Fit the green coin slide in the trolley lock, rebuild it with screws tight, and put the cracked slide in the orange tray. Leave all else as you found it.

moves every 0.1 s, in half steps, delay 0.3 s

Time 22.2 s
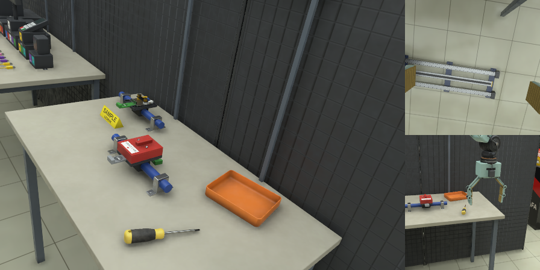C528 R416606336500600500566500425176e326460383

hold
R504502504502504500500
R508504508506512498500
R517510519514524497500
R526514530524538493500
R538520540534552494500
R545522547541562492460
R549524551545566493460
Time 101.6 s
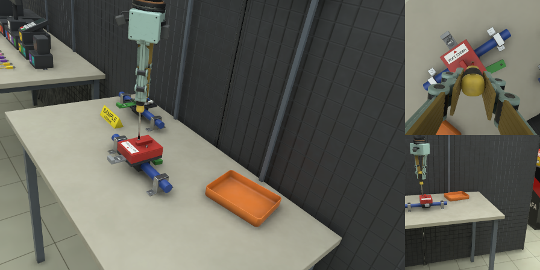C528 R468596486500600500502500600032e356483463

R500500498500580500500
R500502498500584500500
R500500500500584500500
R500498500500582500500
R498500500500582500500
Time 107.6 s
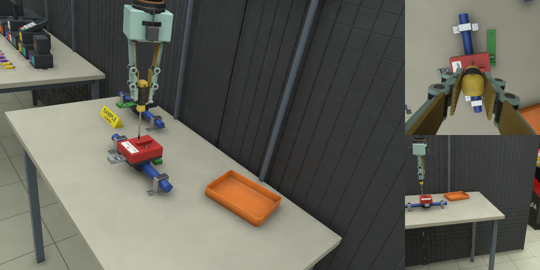C528 R468596486500600500588500548032e356483462

R502506502500414500500
R500506500500416500500
R500506500500436500500
R500506500500468500500
hold
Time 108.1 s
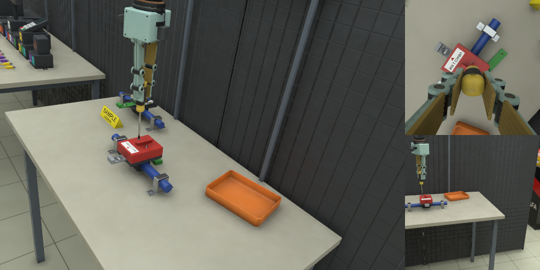C528 R468596486500600500530500595032e356483462

hold
R500504500
R500498500
R500492500500504500500
R500490500500532500500
R500492500500564500500
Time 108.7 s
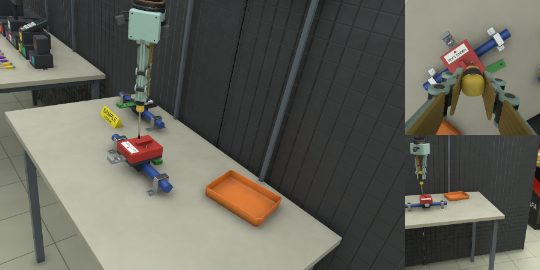C528 R468596486500600500502500600032e356483462

R502498500500582500500
R500500500500584500500
R500500500500584500500
R500500500500582500500
R500498500500582500500
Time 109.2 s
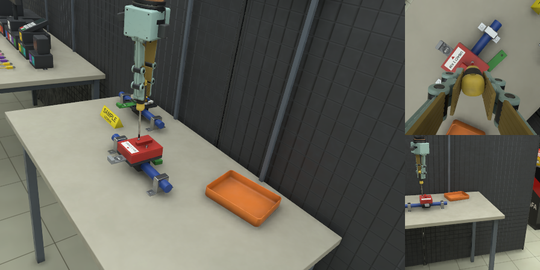C528 R468594486500600500539500592032e355483462

R498500498500584500500
R498500498500584500500
R500500500500584500500
R500498500500584500500
R500500500500584500500
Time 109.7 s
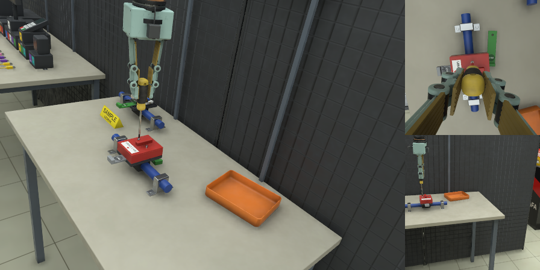C528 R468594486500600500592500539032e355483462

R498500500500582500500
R500500500500584500500
R500498500500584500500
R500498500500584500500
R498500502500584500500
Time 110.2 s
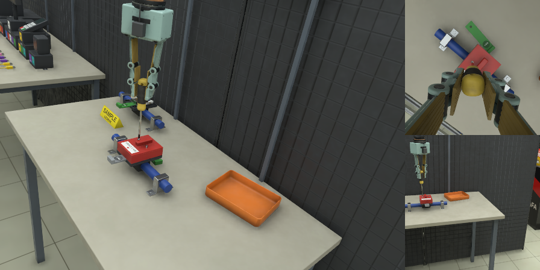C528 R468594486500600500593500464032e355483462

R498500502500584500500
R500500500500584500500
R500498500502584500500
R500500500502584500500
R500500500500582500500
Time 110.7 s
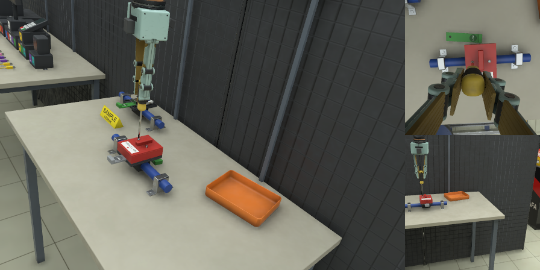C528 R468594486500600499542500409032e355483462

R500500500500584500500
R500500502500584500500
R500498502500584500500
R502500502500582500500
R500500500500582500500
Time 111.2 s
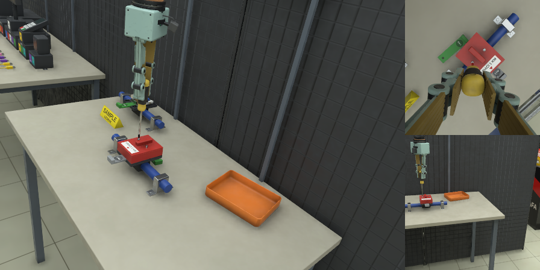C528 R468594486500600500467500405032e355483462

R500500500500584500500
R500498500500584500500
R500500500500584500500
R500504500500582500500
R500508500500556500500
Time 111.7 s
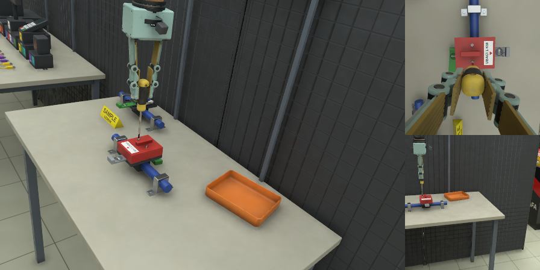C528 R468594486500600500411500454032e355483462

R500512500
R500510500500476500500
R500504500500440500500
R500504500500420500500
R500504500500416500500
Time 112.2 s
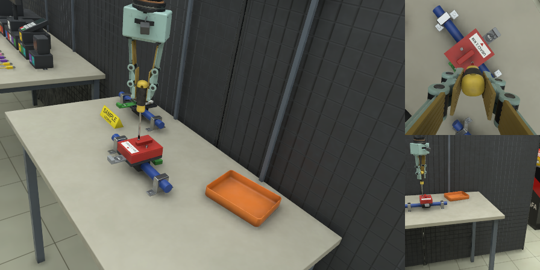C528 R468596486500600500400500508032e356483463

R500504500500416500500
R500504500500416500500
R500504500500416500500
R500504500500416500500
R502504500500414502500
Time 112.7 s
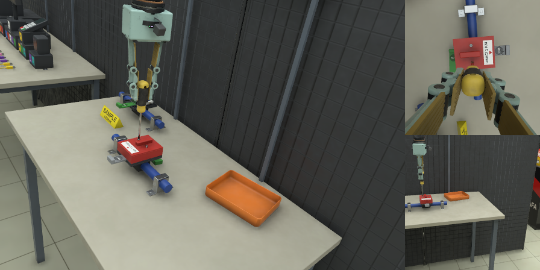C528 R468596486500600500416500446032e355483463

R500504500500416502500
R500504500500416500500
R500504500500414500500
R500504500500414500500
R502504500500416502500
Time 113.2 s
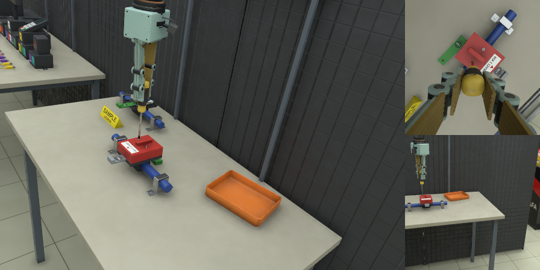C528 R468596486500600500475500403032e356483463

R500504498500416500500
R500504500500416500500
R500504500500416500500
R500504500500416500500
R502504500500416502500
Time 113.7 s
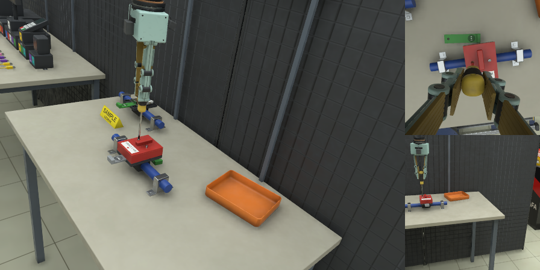C528 R468596486500600500549500413032e356483462

R500504500500416500500
R502504500500416500500
R500504500500416500500
R502504500500416500500
R500504500500416500500
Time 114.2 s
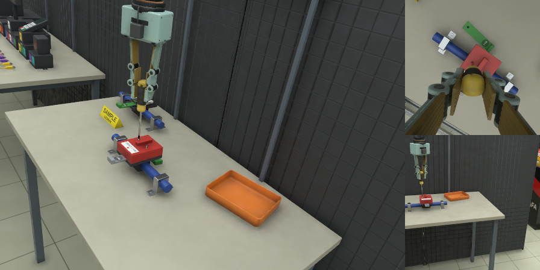C528 R468596486500600500595500470032e356483462

R500504500500416500500
R502504500500416500500
R502504500500416502500
R502504500500416500500
R500504500500416500500
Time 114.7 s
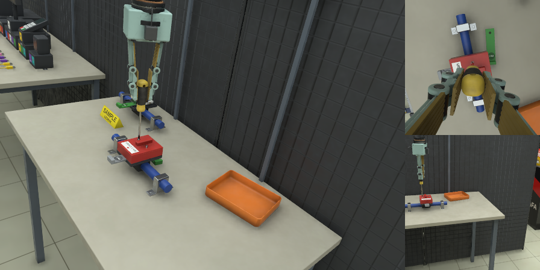C528 R468596486501600500590499543032e355483462

R500504500500418500500
R500504500500444500500
R500504500500476500500
hold
hold
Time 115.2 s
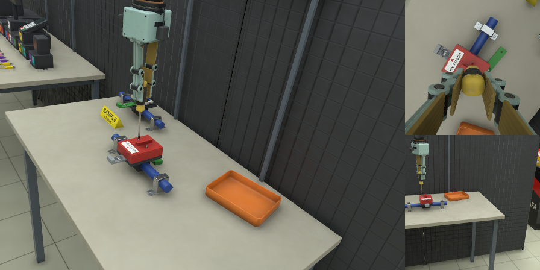C528 R468596486500600500536500593032e356483462

R500500500
R500496500
R500484498
R502474494502504500500
R507468480508516502500
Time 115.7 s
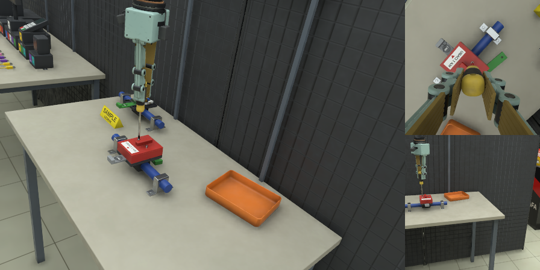C528 R468596486500600500526500596032e356483462

R512474465514530505500
R517484443522548507500
R522494427527562510500
R525506415533570510500
R527516413535572512500
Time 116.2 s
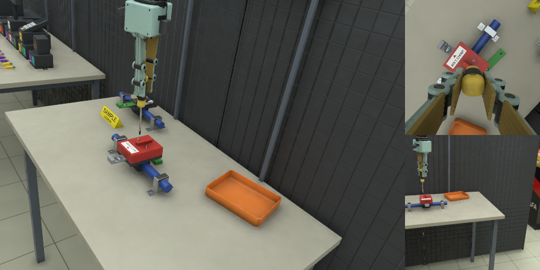C528 R470590482499600504537496593032e356483458

R523522413535574516500
R521526413533574520500
R519530415533574522500
R517532417535572524500
R513536421535570526500
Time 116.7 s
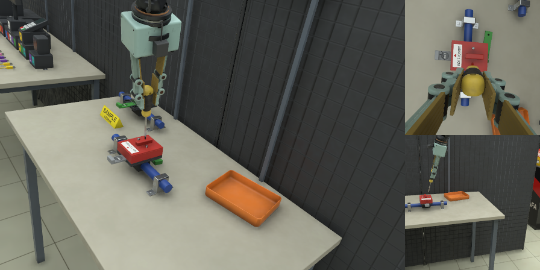C528 R476592462499595532584484551032e361487435

R510538424536568528500
R508540428536568532500
R508544430536566534500
R504542436536562534500
R502542440536560534500
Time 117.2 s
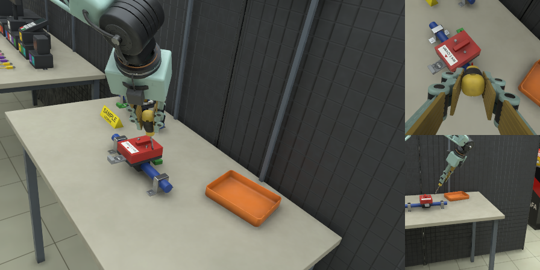C528 R480600441507582557599501486032e363494412

R501544444538560538500
R501544446540560540500
R499546452542558541500
R497544454542556541500
R497542458542554541500
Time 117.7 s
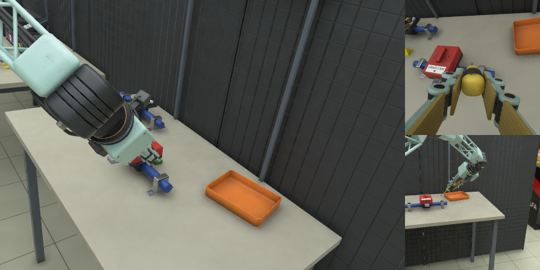C528 R481611425521564574570543443032e364502393

R496542464544552543500
R496542468546552543500
R496538470548550543500
R496538472547550545500
R497538476547548545500
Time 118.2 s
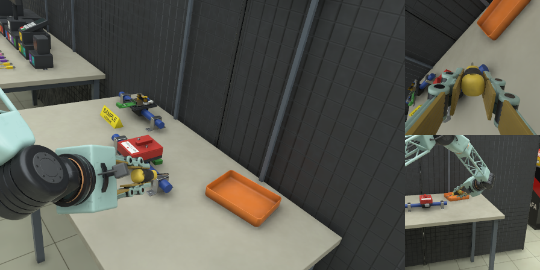C528 R481623413540546580514583445032e363509380

R497534482548548543500
R499532484550548543500
R499528484552546543500
R503528486552546543500
R505526488552546541500
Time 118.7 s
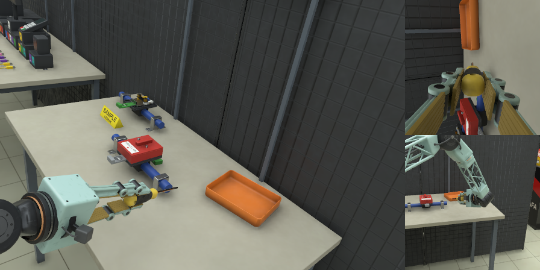C528 R480633406560531574462592492032e362514374

R504526492552546541500
R508526494554546541500
R510524495556548539500
R512526497554548535500
R510528499552544531500
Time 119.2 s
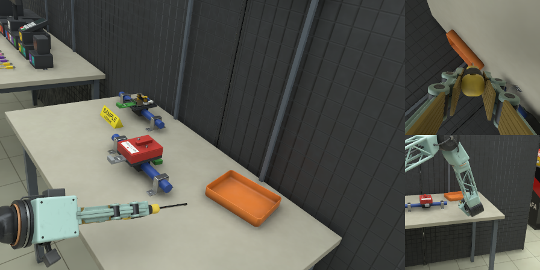C528 R481640403577526557441561552032e364514376

R510534503545536521500
R506536500533526510500
R506538502518514503500
R502538502508506500500
R500534500
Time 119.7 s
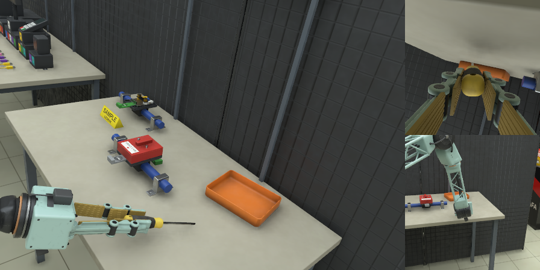C528 R483648402588528538458509590032e367514385

R500526500
R500516500
R500508500500502502522
R500504500
hold
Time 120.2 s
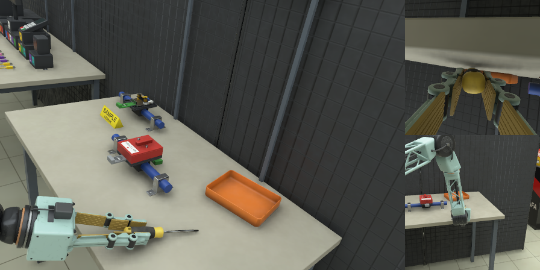C528 R484656402590525534464500593032e371523385

R500502500498500502500
hold
hold
hold
hold
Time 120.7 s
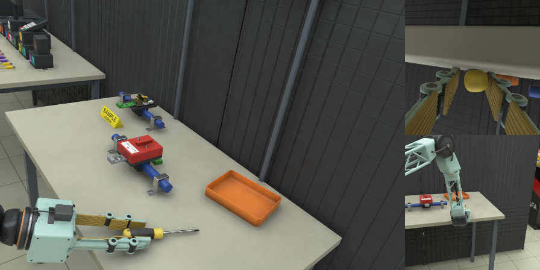C528 R484658402591526534465500594053e371524386

R500494500
R500486500
R500472500
R500460502500498500500
R500448506500494500500
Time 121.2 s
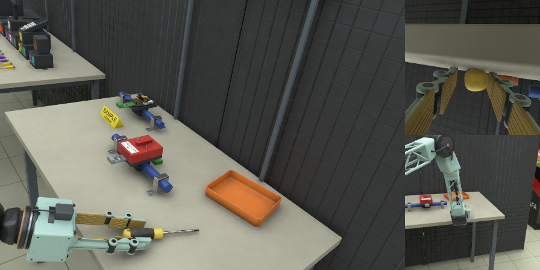C528 R484657402591526534465500594054e371523386

R499442514498486500500
R498442530496474500500
R495448546494464500524
R494454560492454500500
R490462572490448501500
